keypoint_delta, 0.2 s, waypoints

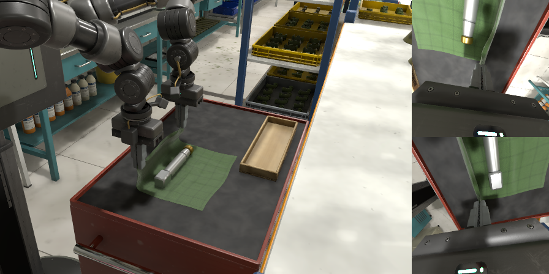R -135 524 755, 1 100 0, 92 -1 -39, 2. L -44 523 967, 1 100 0, -92 1 39, 2. Base. Camera 596, 3 51 86, 100 -5 0

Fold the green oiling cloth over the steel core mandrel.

R567523473504499497496499500 L569524471505500498497500502 B500500500
